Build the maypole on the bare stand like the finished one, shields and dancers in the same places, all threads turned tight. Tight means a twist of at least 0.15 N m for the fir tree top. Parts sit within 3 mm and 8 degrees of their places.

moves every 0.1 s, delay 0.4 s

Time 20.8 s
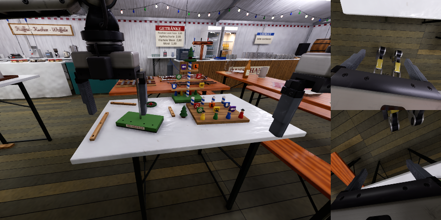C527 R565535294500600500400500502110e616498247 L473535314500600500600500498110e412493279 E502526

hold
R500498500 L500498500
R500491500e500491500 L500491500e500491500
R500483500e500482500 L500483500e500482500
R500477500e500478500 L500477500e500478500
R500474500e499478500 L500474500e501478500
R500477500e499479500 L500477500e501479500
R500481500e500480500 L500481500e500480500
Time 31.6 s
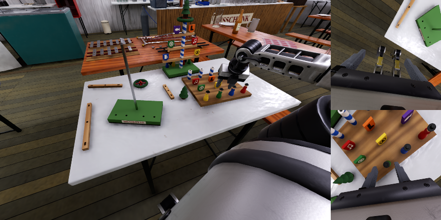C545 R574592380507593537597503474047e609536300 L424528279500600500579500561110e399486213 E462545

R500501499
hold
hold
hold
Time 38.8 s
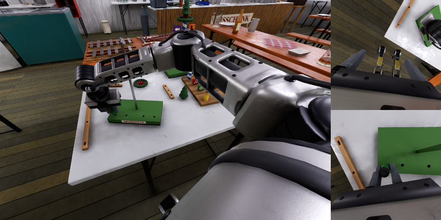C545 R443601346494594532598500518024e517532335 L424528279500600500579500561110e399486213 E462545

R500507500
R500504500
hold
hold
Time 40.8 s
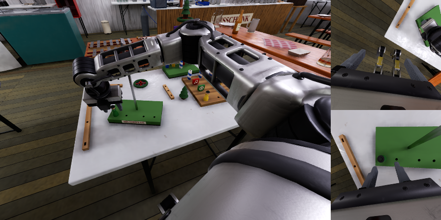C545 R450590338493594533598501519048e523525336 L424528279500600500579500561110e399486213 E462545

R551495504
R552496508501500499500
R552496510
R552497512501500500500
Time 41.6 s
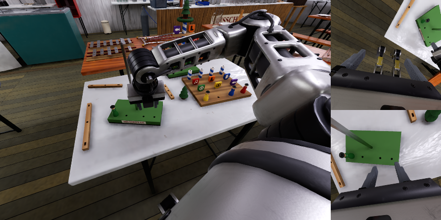C545 R490584338491593537598501521048e563524337 L424528279500600500579500561110e399486213 E462545

R551498515501501500500
R551498516
R551498516
R551498516501501499500e532518455
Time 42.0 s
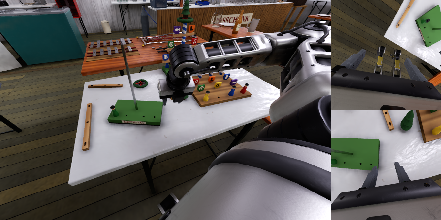C545 R513584345492592537598500521048e589528324 L424528279500600500579500561110e399486213 E462545

R551498517e526518457
R551500517501501500500e519515460
R551500517501502500500e514513464
R551500518
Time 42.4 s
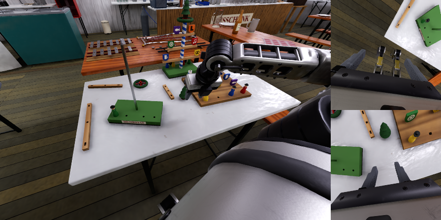C545 R535582352492592539598500520048e607535304 L424528279500600500579500561110e399486213 E462545

R550502519502502499500
R550503519503503499500e505506479
R550503519503503500500e503507483
R550504520503503500500e502506487
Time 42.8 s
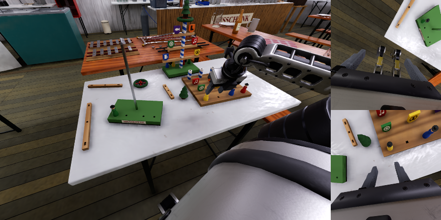C545 R558582360492591540598501518048e614541288 L424528279500600500579500561110e399486213 E462545

R550506521503504500500e501504492
R549508522504506500500e500503497
R547511523505507500500e499504501
R544513524505508500500e499502503
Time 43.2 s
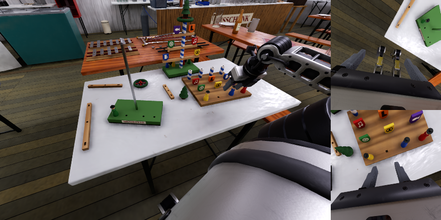C545 R581584368494590544599500514048e615544280 L424528279500600500579500561110e399486213 E462545

R537515522506509499500e498503507
R529515520506509499500
R519513516505507500500
R511510510504505500500
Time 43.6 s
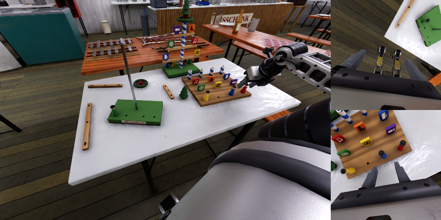C545 R602588378498587550600500504048e615545280 L424528279500600500579500561110e399486213 E462545

R506506506503503500500
R503503503501502500500
hold
hold
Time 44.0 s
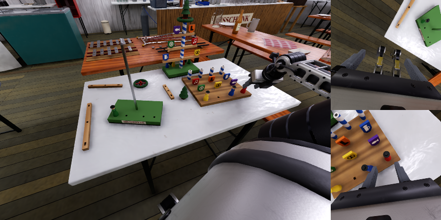C545 R611594385504583556600500493048e614546282 L424528279500600500579500561110e399486213 E462545

hold
hold
hold
R500505504
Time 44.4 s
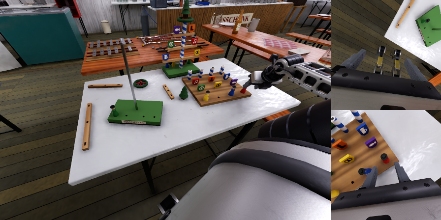C545 R612595386505582557600500491048e614546283 L424528279500600500579500561110e399486213 E462545

R501512509
R501519514501500500500
R501523516e494502519
R501520514
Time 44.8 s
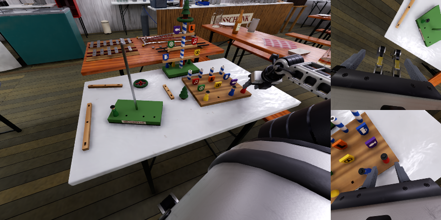C545 R612596387505582557600500491048e614546284 L424528279500600500579500561110e399486213 E462545

R501513510
R501508506
R500504503
R500502501
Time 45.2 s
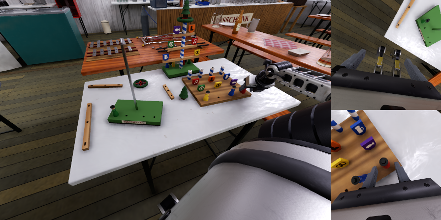C545 R613605393505582557600500491048e612546291 L424528279500600500579500561110e399486213 E462545

hold
hold
R500500500500499500460
R500500500500499500460
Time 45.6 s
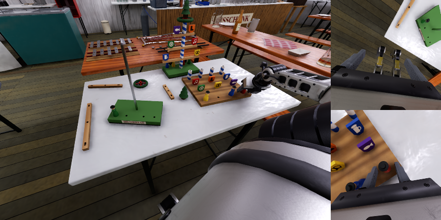C545 R613607395505582557600500491048e611545293 L424528279500600500579500561110e399486213 E462545

R500500500500500500460
R500500500500500500490
R500500500500500500490
R500500500500500500490
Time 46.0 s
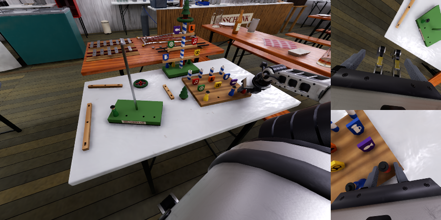C545 R613608395505582557600500492024e611545293 L424528279500600500579500561110e399486213 E462545

hold
hold
hold
hold
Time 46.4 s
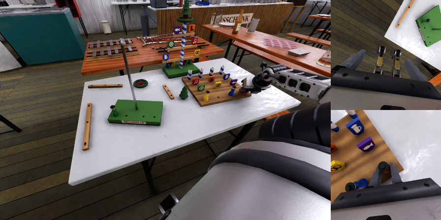C545 R613608395505582557600500492024e611545293 L424528279500600500579500561110e399486213 E462545

R500493500
R499484499
R496475498
R492468496e503501492
